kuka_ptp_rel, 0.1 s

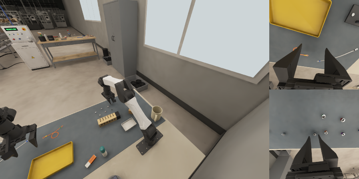R joints 8 50 53 72 90 0, 510 -241 33, 10 1 -100, -12 99 0, 26. L joints 1 26 76 79 91 0, 397 295 106, -3 1 -100, 3 100 1, 75. Camera -91 -52 658, 62 -48 -62, -61 -80 0

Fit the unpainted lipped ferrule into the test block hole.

; hold
